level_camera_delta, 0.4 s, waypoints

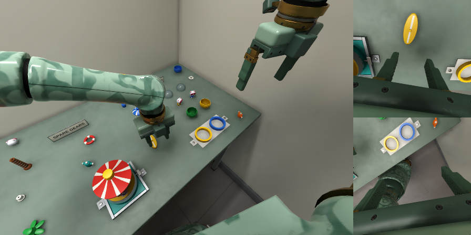R 211 205 295, 0 100 0, 94 0 34, 110. L -64 421 254, 1 100 -1, 87 0 49, 52. Base. Head -20 50. Camera 496, 0 77 64, 100 0 0

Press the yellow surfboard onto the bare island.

R500500500 L466513533500502500500
